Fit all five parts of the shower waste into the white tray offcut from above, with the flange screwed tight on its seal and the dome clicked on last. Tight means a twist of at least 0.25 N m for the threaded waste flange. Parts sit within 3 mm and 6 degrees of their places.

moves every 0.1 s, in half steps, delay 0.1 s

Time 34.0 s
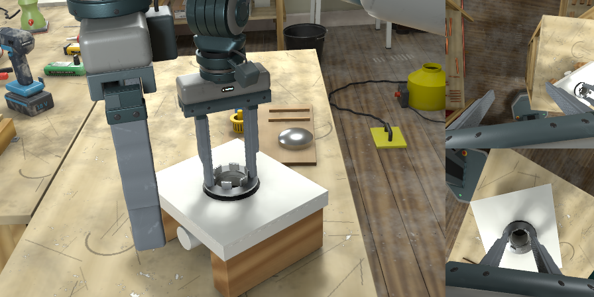C530 R493623439500600500402500482058e532508499 L477574357500600500480500598128e548518311

R503502501500644500500e495508499
R503500501500644500500e495508499
R503500501500642500500e495510499
R503500501500642500500e496506498
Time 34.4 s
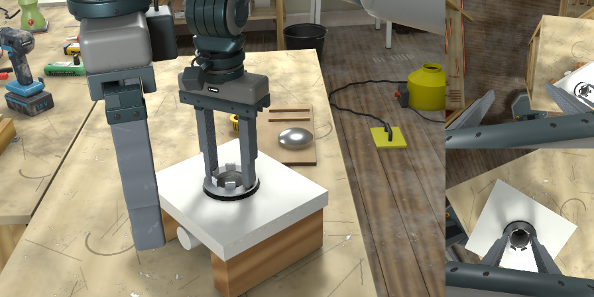C530 R493623439500600500421500561058e531508499 L477574357500600500480500598128e548518311

R503500501500642500500e496506498
R503500501500642500500e496504498
R503500501500640500500e496504498
R504500500500640500500e496504498
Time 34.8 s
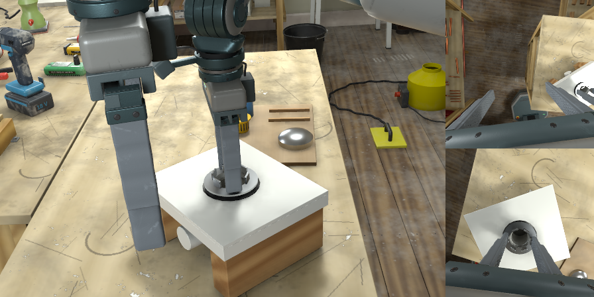C530 R493623439500600500503500600058e531508499 L477574357500600500480500598128e548518311

R504500500500642500500e496506498
R504500500500642500500e496506498
R504500500500642500500e496504498
R504500500500640500500e495506499
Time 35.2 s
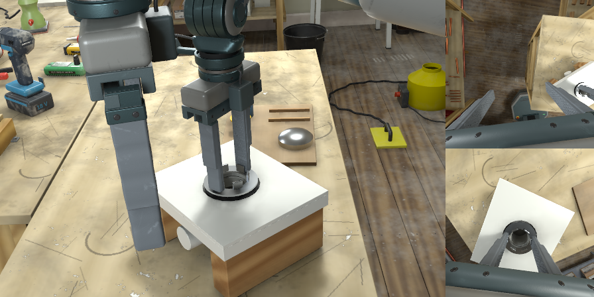C530 R493623440500600500569500572058e532508499 L477574357500600500480500598128e548518311

R504500500500640500500e495506499
R504500500500634500500e495508499
R503498498500596500500
hold
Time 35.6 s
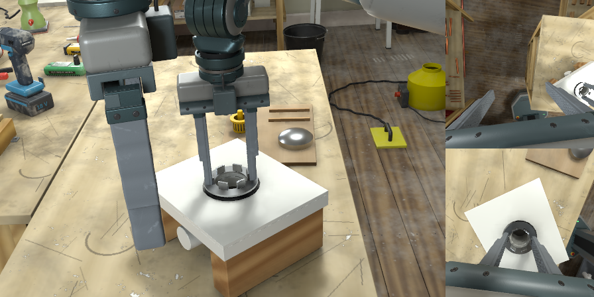C530 R493624440500600500600500494058e532508499 L477574357500600500480500598128e548518311

hold
hold
hold
R502498499500500500510
hold
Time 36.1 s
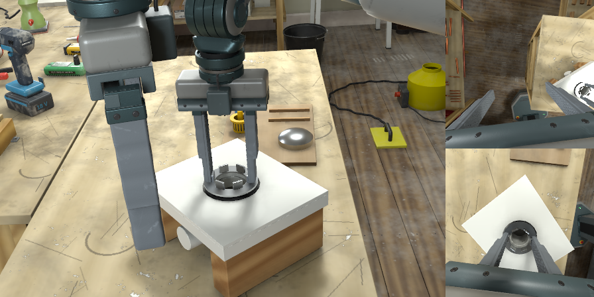C530 R493624440500600500599500487058e532507499 L477574357500600500480500598128e548518311

hold
hold
hold
hold
R504498500500474500500
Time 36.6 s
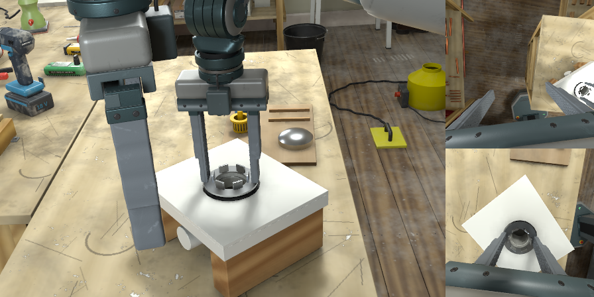C530 R493624440500600500599500487068e532508499 L477574357500600500480500598128e548518311

R504498500500444500500e493524511
R504498500500406500500
R502498499501382502500e491538521
R502498499501368502500
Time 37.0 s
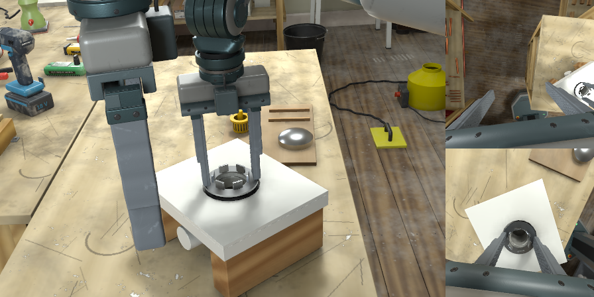C530 R493624440501600500597499523068e531510501 L477574357500600500480500598128e548518311

R503498498500362500500
R503498498500360500500e492536518
R502498499500360500500
R502498499500360500500e492536518
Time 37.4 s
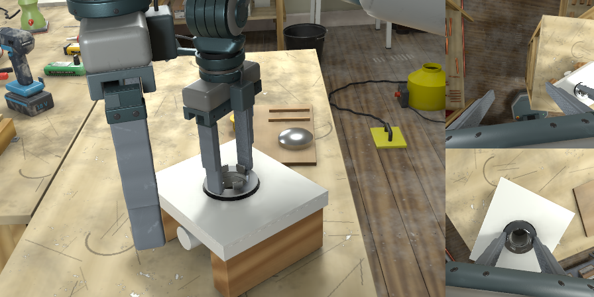C530 R493624440500600500541500591068e530517505 L477574357500600500480500598128e548518311

R502498499500360500500
R502498499500360500500
R503498498500360500500e494528510
R503498498500360500500
